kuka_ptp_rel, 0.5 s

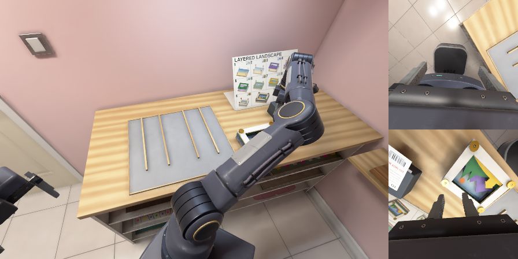R joints -48 -46 -106 43 -50 92 97, -86 -767 174, -1 0 -100, 6 100 0, 37. L joints -47 25 -5 86 -13 83 45, 376 -12 292, 0 0 -100, 0 -100 0, 110. Torso joints 479. Base. Head -64 48. Camera 4 -74 692, 29 -61 -74, -90 -43 0

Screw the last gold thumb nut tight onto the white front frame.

R: PTP_REL {A1 10.58, A2 4.07, A3 5.81, A4 14.32, A5 3.03, A6 -4.17, A7 -15.39}
R: GRIP(59.6)
L: PTP_REL {A1 -0.03, A2 -0.01, A3 0.01, A4 -0.20, A5 0.01, A6 0.21, A7 -0.01}
SET_torso({t1 -1.2})
